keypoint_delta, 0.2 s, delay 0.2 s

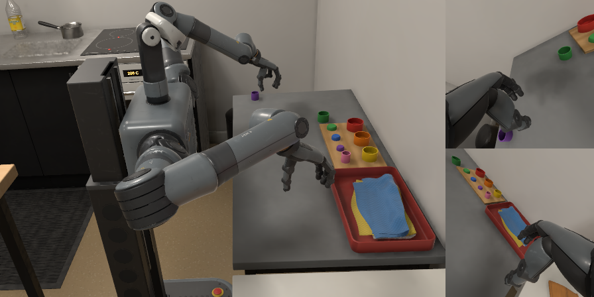R 163 650 907, -1 100 0, 95 1 32, 79, tips 16 -1 124, 28 95 125, 6 95 124, -17 95 121. L 145 722 1704, -1 100 0, -90 -1 -43, 47, tips 17 -15 124, 26 -78 125, 6 -79 125, -13 -40 67. Base. Camera 829, -3 51 86, 100 7 0

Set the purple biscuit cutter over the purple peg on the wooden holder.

R500500500496500498504500501t500501500i500500500m500500500r500500500 L474507553499500496504500507t500500500i500500500m500500500r500500500
